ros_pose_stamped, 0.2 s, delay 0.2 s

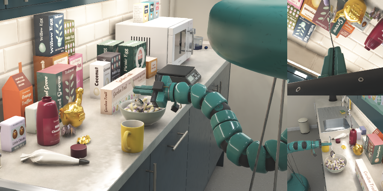R 676 187 174, 74 67 -6, -51 50 -70, 2. Camera -813 869 642, 86 -41 -29, -43 -90 2
pose: {position: {x: 0.6763, y: 0.1866, z: 0.1738}, orientation: {x: -0.499, y: 0.532, z: -0.014, w: 0.684}}
gripper: {position: 0.0016}

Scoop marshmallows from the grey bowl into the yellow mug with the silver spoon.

pose: {position: {x: 0.6862, y: 0.1772, z: 0.1814}, orientation: {x: -0.424, y: 0.597, z: 0.092, w: 0.675}}
gripper: {position: 0.0004}
